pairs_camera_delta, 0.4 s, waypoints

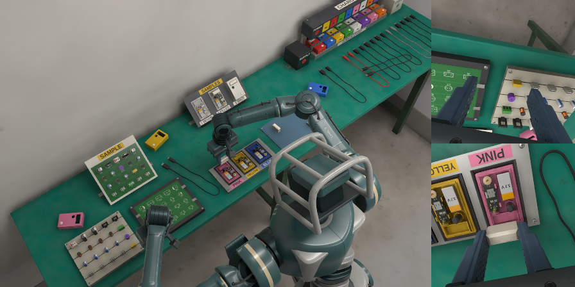R 30 55 1675, 5 59 80, -80 50 -32, 35. L -210 314 1440, -21 50 84, -79 42 -44, 60. Base. Camera 1474, -3 -59 -81

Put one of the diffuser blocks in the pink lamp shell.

R: position x=-3 y=+4 z=+3 rotation rx=+0.0 ry=-0.3 rz=-0.1 grip=-3 | L: position x=+0 y=+0 z=+0 | base forward=+0 left=+0 turn_left=+0.0
